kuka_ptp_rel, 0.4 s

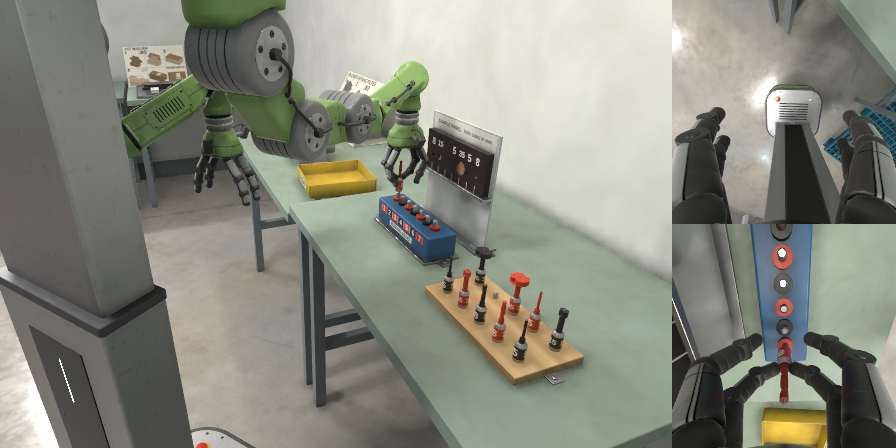R joints 1 39 34 29 135 127 -7, 666 -209 141, 0 0 -100, -78 62 0, 45, tips 18 -31 147, 18 30 147, -18 13 143, -18 -12 143. L joints -27 -66 95 86 112 157 -131, 307 83 167, 0 0 -100, 0 -100 0, 126, tips 18 74 147, 18 -74 147, -18 -74 147, -18 74 147. Torso joints 748. Base. Camera -438 -663 588, 77 46 -44, 52 -86 0

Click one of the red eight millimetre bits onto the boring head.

R: PTP_REL {A1 -0.03, A2 0.42, A3 -2.25, A4 0.30, A5 1.31, A6 -2.18, A7 1.36}
R: GRIP(44.9)
L: PTP_REL {A1 0.02, A2 0.08, A3 0.02, A4 -0.11, A5 0.01, A6 0.00, A7 -0.02}
